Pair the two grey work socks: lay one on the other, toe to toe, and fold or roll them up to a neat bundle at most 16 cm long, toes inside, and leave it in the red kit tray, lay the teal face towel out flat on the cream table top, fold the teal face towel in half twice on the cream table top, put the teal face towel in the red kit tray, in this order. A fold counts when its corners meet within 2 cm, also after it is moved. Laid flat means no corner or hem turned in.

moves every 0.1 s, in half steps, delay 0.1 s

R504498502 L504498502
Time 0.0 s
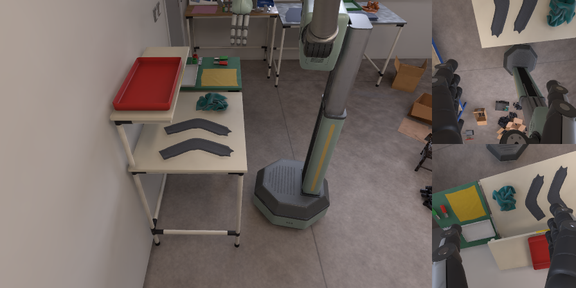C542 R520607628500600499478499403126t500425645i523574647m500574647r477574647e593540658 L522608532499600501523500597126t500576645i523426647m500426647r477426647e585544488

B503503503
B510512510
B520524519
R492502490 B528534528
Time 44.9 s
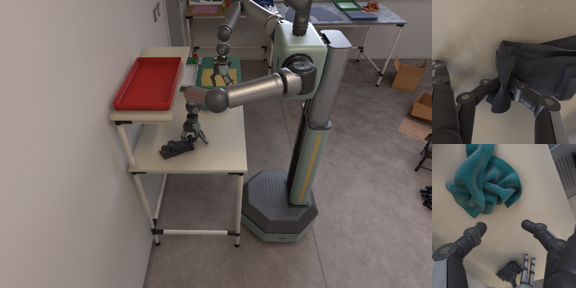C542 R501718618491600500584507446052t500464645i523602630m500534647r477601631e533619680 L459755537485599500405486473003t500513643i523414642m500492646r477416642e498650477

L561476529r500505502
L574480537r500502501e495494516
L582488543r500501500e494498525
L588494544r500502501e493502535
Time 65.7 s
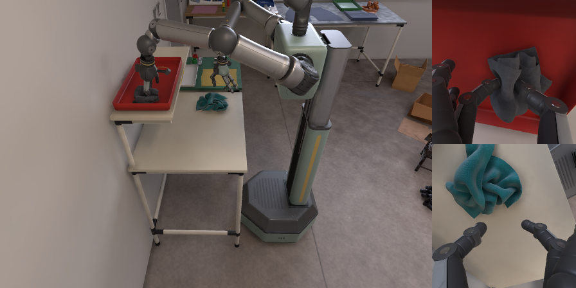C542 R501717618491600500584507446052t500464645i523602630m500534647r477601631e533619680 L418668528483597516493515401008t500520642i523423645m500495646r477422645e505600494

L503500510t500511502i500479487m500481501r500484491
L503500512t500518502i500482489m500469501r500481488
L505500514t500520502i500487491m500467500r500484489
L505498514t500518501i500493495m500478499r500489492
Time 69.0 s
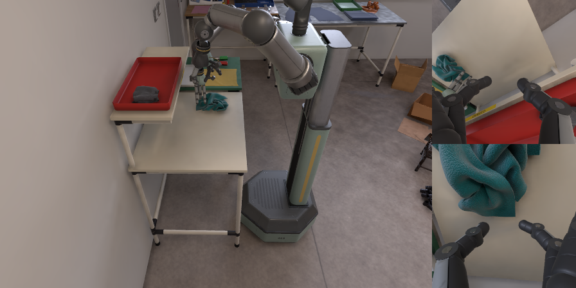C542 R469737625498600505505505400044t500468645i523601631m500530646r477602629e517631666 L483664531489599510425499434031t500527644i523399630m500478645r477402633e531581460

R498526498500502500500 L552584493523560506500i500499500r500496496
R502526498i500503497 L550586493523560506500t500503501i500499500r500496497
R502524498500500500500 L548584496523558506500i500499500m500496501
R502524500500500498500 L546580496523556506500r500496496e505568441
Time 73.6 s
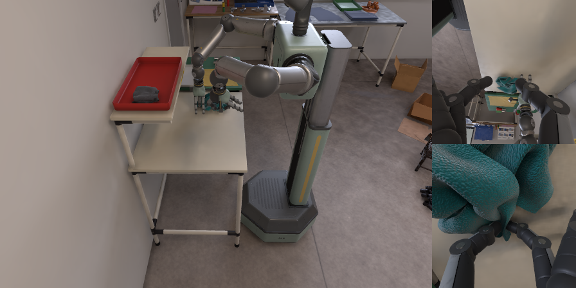C542 R468757629497600504504505400003t500488645i523599632m500509647r477602629e516642665 L500695530502591542400500504034t500526645i523397629m500475646r477405635e531607435

R508480501t500525486i500495504m500464475
R512460501i500494504m500464476r500494505
R516446501i500496503r500494505
R516442499i500498502r500493505
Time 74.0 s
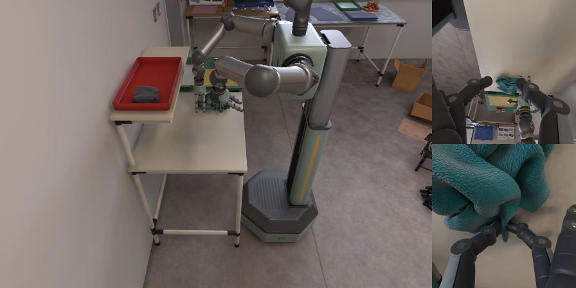C542 R470751629497600504504504400001t500490644i523591639m500508647r477596635e518638669 L500695530502591542400500504034t500526645i523397629m500475646r477405635e531607434

R514450499r500493505
R512464501e504474502
R508478499i500499500r500495503e500482498
R504490500i500498501r500497502e500496500
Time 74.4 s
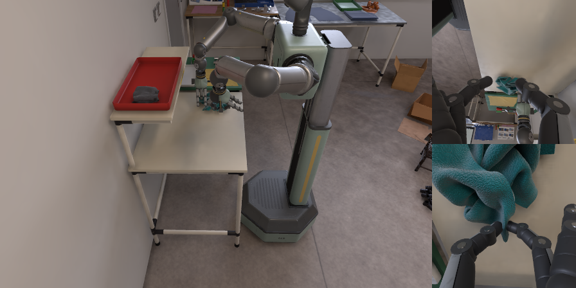C542 R472742629497600504504504400001t500490644i523590640m500508647r477589640e520633671 L500695530502591542400500504034t500526645i523397629m500475646r477405635e531607434

R502496500i500497502
Ri500495503r500498501
Rr500499500
Ri500498501
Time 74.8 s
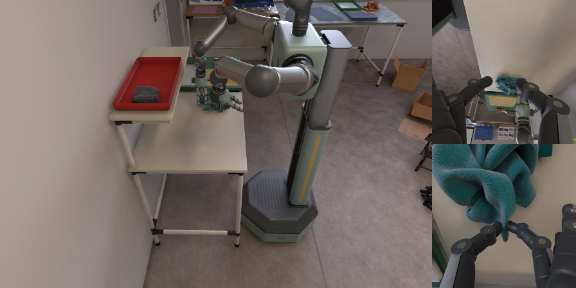C542 R472741629497600504504504400001t500490644i523585642m500508647r477585642e520633671 L500695530502591542400500504034t500526645i523397629m500475646r477405635e531607434

R504494498i500499501r500498501
R507484493500504500500i500499501r500496502
R515466489500508500500i500499500
R522450482500512500500i500503498
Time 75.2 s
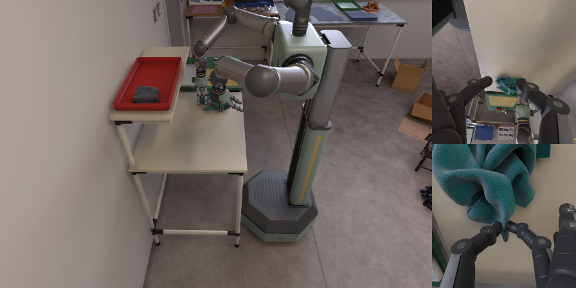C542 R473739628498600504502504400001t500490644i523584643m500508647r477583643e521631671 L500695530502591542400500504034t500526645i523397629m500475646r477405635e531607434

R530432473498514500500i500503498r500497501
R537416466498518498500i500499500e510456503
R543400462498522498500i500498501r500497501e511430493 L502500500
R546390458498526498500i500498501e517410486 L502504502502500500500
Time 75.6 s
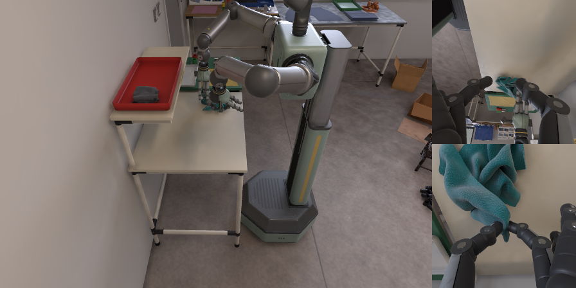C542 R480723622498600503490502400000t500490644i523584643m500508647r477579644e524621672 L500695530502591542400500504034t500526645i523397629m500475646r477405635e531607435

R548382457498528498500i500497501e525406486 L504512504506500499500
R546378458498526496500e528408481 L507522509510500501500e495540484
R545380460498526496500e536406477 L509538515516500501500e492558479
R541380462498526498500i500497501e540410476 L510550519522500500500
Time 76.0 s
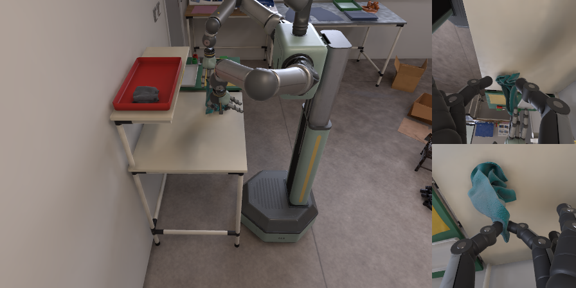C542 R489698613499600501471501404000t500490644i523581644m500508647r477578645e531601669 L501699532502588547400500504034t500526645i523397629m500475646r477405635e530614432

R537378464498524498500e548412474 L510562525526500500500
R535382469500522498500e553414467 L513572531530500499500e500590478
R532386473500522498500e553424467 L515578533534500499500
R530400473500520500500e542446474 L515576531532500499500
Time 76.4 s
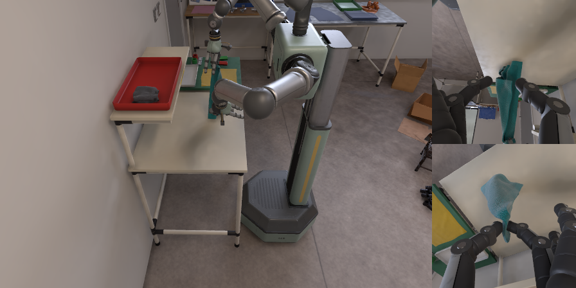C542 R497672606500600500455500411000t500490644i523578645m500508647r477578645e543583663 L503713538503577564400500505034t500526645i523397629m500475646r477405635e530631427

R524420476500518500500e528464479 L513570531530500499500
R521446484500516498500e520472480 L511562529526500500500
R515474489500514498500e517478484 L508548525520498500500e496562504
R511494493500510500500e509486489 L508536523514498499500e498554504
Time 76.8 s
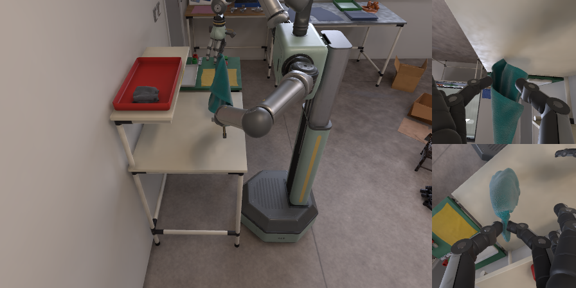C542 R502657601500600500444500417000t500490644i523578645m500508647r477578645e549576660 L505728544504563578400500505034t500526645i523397629m500475646r477405635e529645428

R508508497500508500500e502496496 L508526517510500499500
R504518500e492504501 L503514512
R502522502e488508503 L503508508
R502516502500502500500e490506503 L503504506
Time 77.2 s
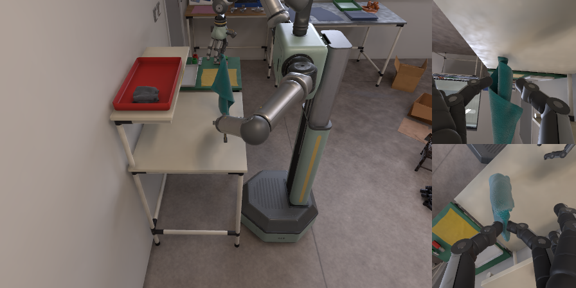C542 R503660600500600500440500420000t500490644i523578645m500508647r477578645e548576659 L506733547504558581400500505034t500526645i523397629m500475646r477405635e528650429

R502508502 L502502504502500500500
hold
hold
R504498500
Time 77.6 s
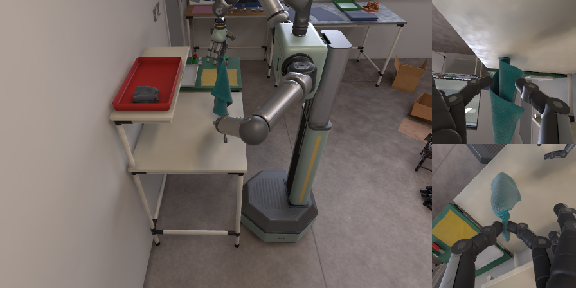C542 R503661600500600500439500421000t500490644i523578645m500508647r477578645e548576660 L505733548504557582400500505034t500526645i523397629m500475646r477405635e528650429

hold
hold
hold
hold
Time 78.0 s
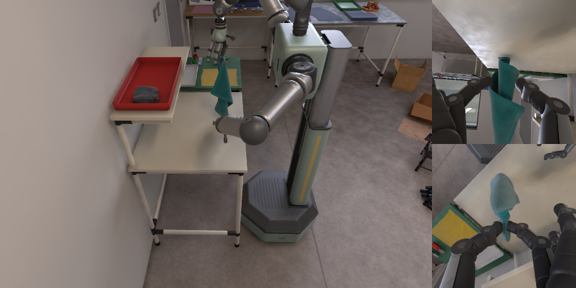C542 R503661600500600500439500421000t500490644i523578645m500508647r477578645e548576660 L506733548504557582400500505034t500526645i523397629m500475646r477405635e528650429

hold
hold
hold
hold
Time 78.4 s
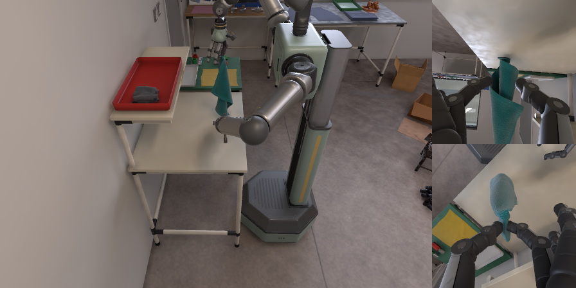C542 R503661600500600500439500421000t500490644i523578645m500508647r477578645e548576660 L506733548504557582400500505034t500526645i523397629m500475646r477405635e528650429

hold
hold
hold
hold
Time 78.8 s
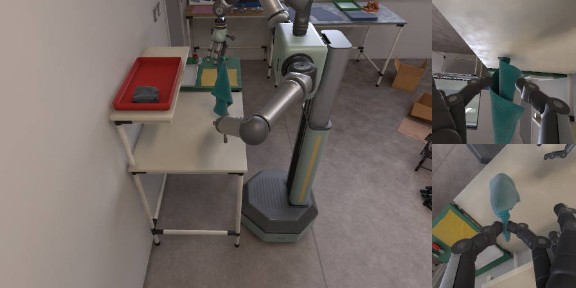C542 R503661600500600500439500421000t500490644i523578645m500508647r477578645e548576660 L506733548504557582400500505034t500526645i523397629m500475646r477405635e528650429

hold
hold
hold
hold
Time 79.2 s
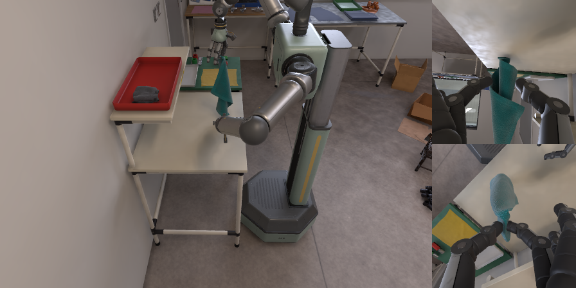C542 R503661600500600500439500421000t500490644i523578645m500508647r477578645e548576660 L506733548504557582400500505034t500526645i523397629m500475646r477405635e528650429

hold
hold
hold
hold
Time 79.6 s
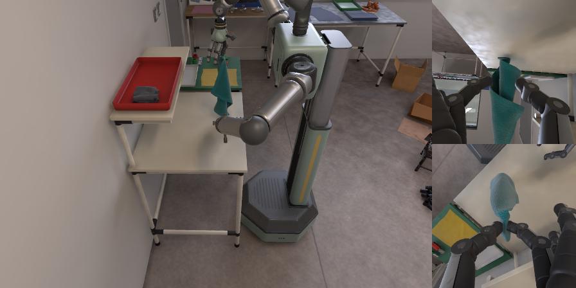C542 R503661600500600500439500421000t500490644i523578645m500508647r477578645e548576660 L506733548504557582400500505034t500526645i523397629m500475646r477405635e528650429

hold
hold
hold
hold
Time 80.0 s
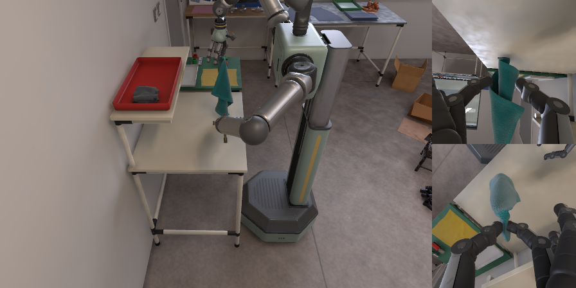C542 R503661600500600500439500421000t500490644i523578645m500508647r477578645e548576660 L506733548504557582400500505034t500526645i523397629m500475646r477405635e528650429

hold
hold
hold
hold
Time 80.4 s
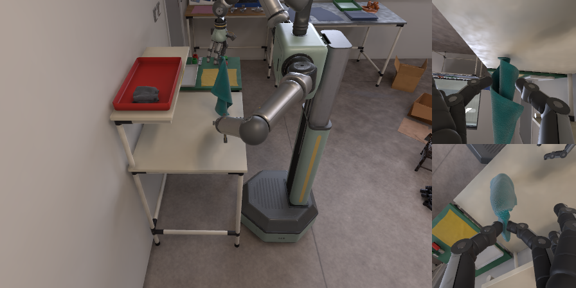C542 R503661600500600500439500421000t500490644i523578645m500508647r477578645e548576660 L506733548504557582400500505034t500526645i523397629m500475646r477405635e528650429

hold
hold
hold
hold
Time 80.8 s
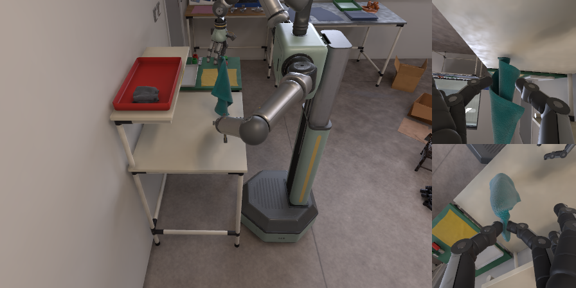C542 R503661600500600500439500421000t500490644i523578645m500508647r477578645e548576660 L506733548504557582400500505034t500526645i523397629m500475646r477405635e528650429

hold
hold
hold
hold
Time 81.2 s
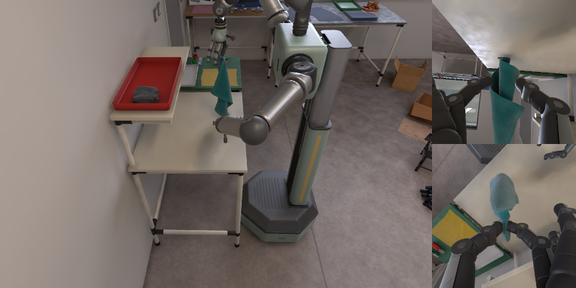C542 R503661600500600500439500421000t500490644i523578645m500508647r477578645e548576660 L506733548504557582400500505034t500526645i523397629m500475646r477405635e528650429

hold
hold
hold
hold
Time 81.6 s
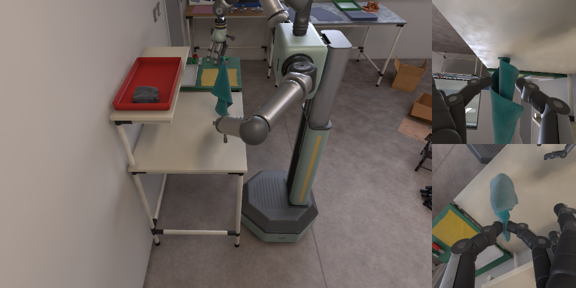C542 R503661600500600500439500421000t500490644i523578645m500508647r477578645e548576660 L506733548504557582400500505034t500526645i523397629m500475646r477405635e528650429

hold
hold
hold
hold
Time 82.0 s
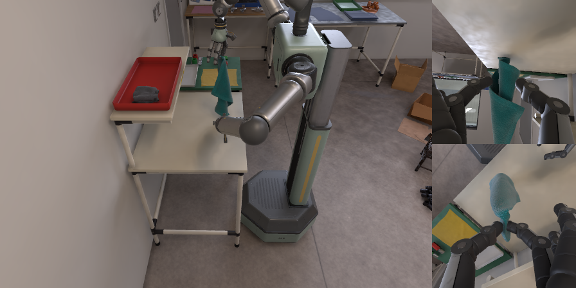C542 R503661600500600500439500421000t500490644i523578645m500508647r477578645e548576660 L506733548504557582400500505034t500526645i523397629m500475646r477405635e528650429

hold
hold
hold
hold
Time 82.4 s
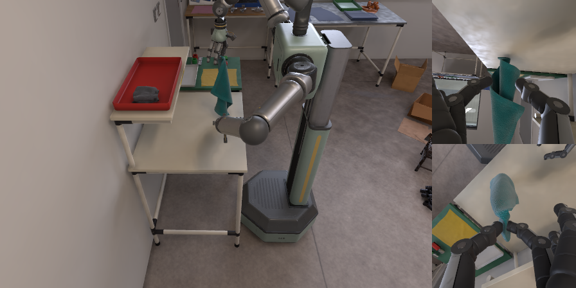C542 R503661600500600500439500421000t500490644i523578645m500508647r477578645e548576660 L506733548504557582400500505034t500526645i523397629m500475646r477405635e528650429

hold
hold
hold
hold
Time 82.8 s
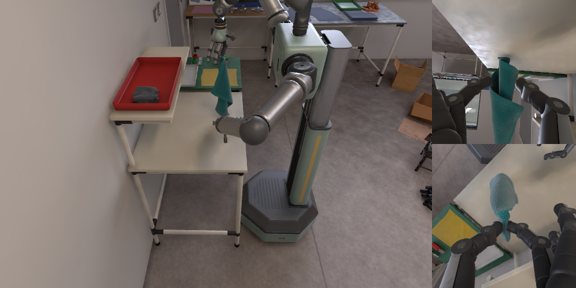C542 R503661600500600500439500421000t500490644i523578645m500508647r477578645e548576660 L506733548504557582400500505034t500526645i523397629m500475646r477405635e528650429

hold
hold
hold
hold
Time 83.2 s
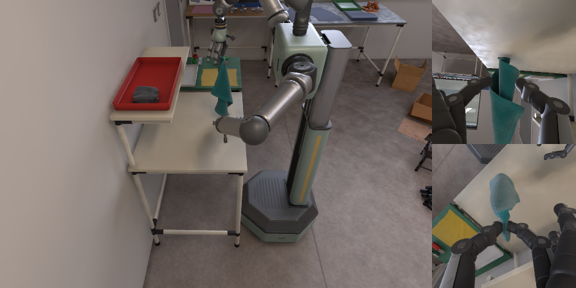C542 R503661600500600500439500421000t500490644i523578645m500508647r477578645e548576660 L506733548504557582400500505034t500526645i523397629m500475646r477405635e528650429

hold
hold
hold
hold
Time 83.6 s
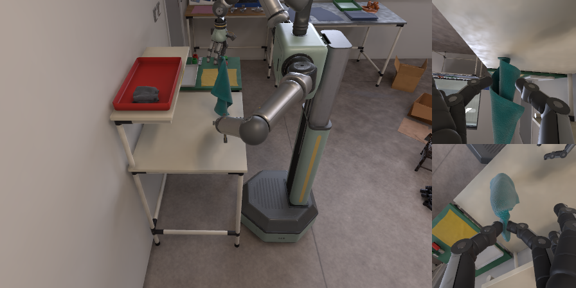C542 R503661600500600500439500421000t500490644i523578645m500508647r477578645e548576660 L506733548504557582400500505034t500526645i523397629m500475646r477405635e528650429

hold
hold
hold
hold
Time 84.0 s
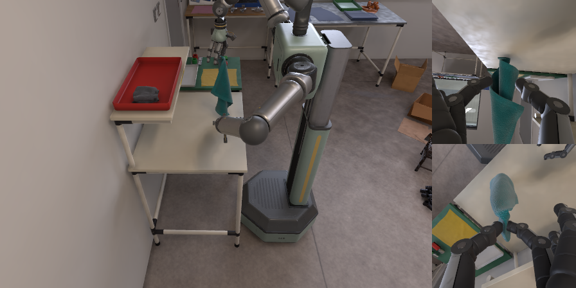C542 R503661600500600500439500421000t500490644i523578645m500508647r477578645e548576660 L506733548504557582400500505034t500526645i523397629m500475646r477405635e528650429

hold
hold
hold
hold
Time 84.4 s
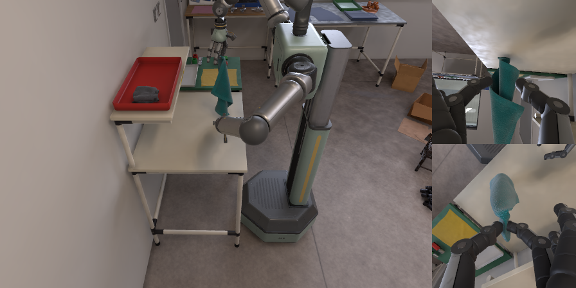C542 R503661600500600500439500421000t500490644i523578645m500508647r477578645e548576660 L506733548504557582400500505034t500526645i523397629m500475646r477405635e528650429

hold
hold
hold
R502498502500496500500
R502494502500488500500
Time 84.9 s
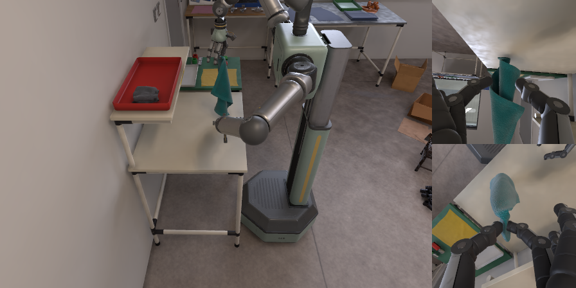C542 R503661600500600500440500420000t500490644i523578645m500508647r477578645e548576660 L506733548504557582400500505034t500526645i523397629m500475646r477405635e528650429

R502490500500478500500
R502488500500470500500
R504484500500460500500
R504482502500450500500e513488493
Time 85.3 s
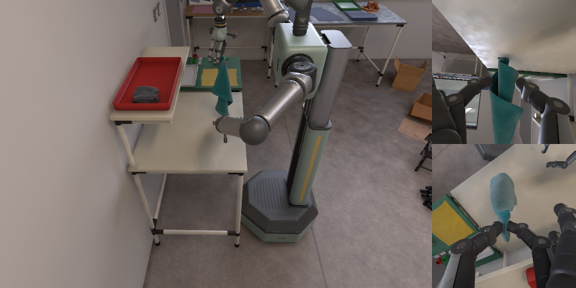C542 R503659600500600500459500409000t500490644i523578645m500508647r477578645e549575659 L506733548504557582400500505034t500526645i523397629m500475646r477405635e528650429

R502482502500442500500e515486491
R502484500500438500500e511488491
R502490500500436498500m500465476e507490491
R502496502500436498500
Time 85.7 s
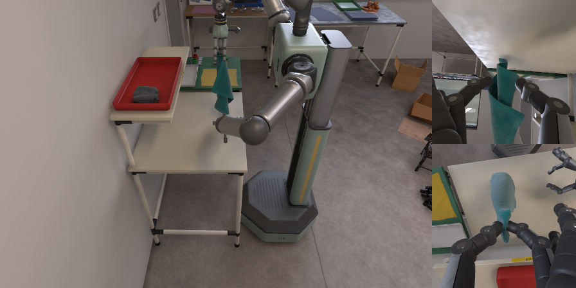C542 R503656600500600500504500400000t500490644i523578645m500508647r477578645e552573657 L506733548504557582400500505034t500526645i523397629m500475646r477405635e528650429

R502504502500436500500e492506503
R502512502500436500500t500523487
R502516502500438500500
R504516502500444500500
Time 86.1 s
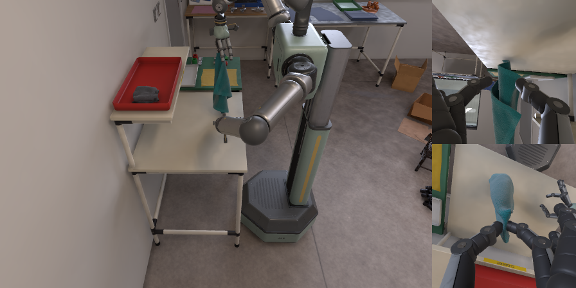C542 R502658600500600500549500413000t500490644i523578645m500508646r477578645e551574658 L505733548504557582400500505034t500526645i523397629m500475646r477405635e528650429

R504514500500454500500
R502510500500464500500
R502508502500476500500
R502504502500486500500
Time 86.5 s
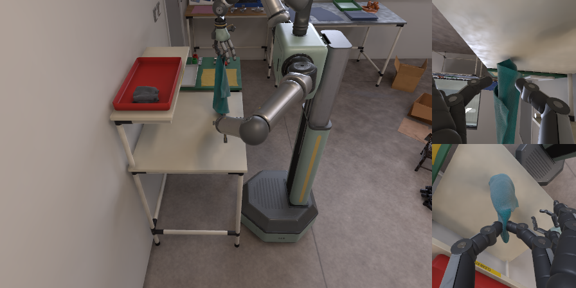C542 R503661600500600500571500430000t500490644i523578645m500508646r477578645e550574658 L506733548504557582400500505034t500526645i523397629m500475646r477405635e528650429

R504502502500492500500
hold
hold
R502498500
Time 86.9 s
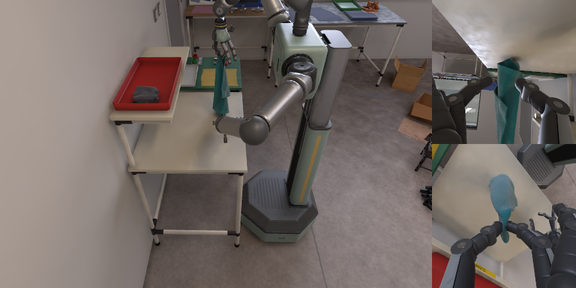C542 R503661600500600500574500432000t500490644i523578645m500508646r477578645e550574658 L506733548504557582400500505034t500526645i523397629m500475646r477405635e528650429

hold
hold
hold
hold
